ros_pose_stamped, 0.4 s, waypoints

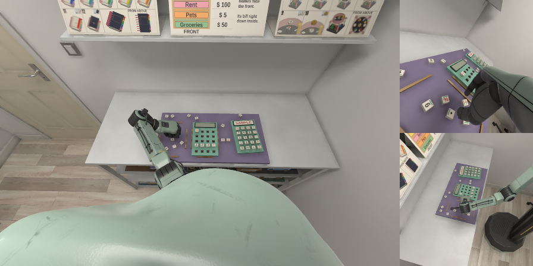R 519 329 934, 5 -8 -100, 46 -88 10, 20, tips 20 29 148, 20 84 150, 8 52 89, -14 48 79. Base. Camera 95 22 1754, 50 16 -85, 31 -95 0
pose: {position: {x: 0.5189, y: 0.3286, z: 0.9338}, orientation: {x: 0.970, y: 0.238, z: 0.015, w: 0.046}}
gripper: {position: 0.0201}
thumb: {thumb_x: 0.0198, thumb_y: 0.0289, thumb_z: 0.1484}
index: {index_x: 0.0203, index_y: 0.0837, index_z: 0.1497}
middle: {middle_x: 0.0079, middle_y: 0.0525, middle_z: 0.0892}
ring: {ring_x: -0.0135, ring_y: 0.0482, ring_z: 0.0795}
base: {forward: 0.0000, left: 0.0000, turn_left: 0.000}

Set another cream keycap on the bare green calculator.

pose: {position: {x: 0.4980, y: 0.3581, z: 0.9093}, orientation: {x: 0.962, y: 0.269, z: 0.015, w: 0.042}}
gripper: {position: 0.0203}
thumb: {thumb_x: 0.0201, thumb_y: 0.0287, thumb_z: 0.1484}
index: {index_x: 0.0202, index_y: 0.0833, index_z: 0.1497}
middle: {middle_x: 0.0078, middle_y: 0.0525, middle_z: 0.0894}
ring: {ring_x: -0.0136, ring_y: 0.0484, ring_z: 0.0788}
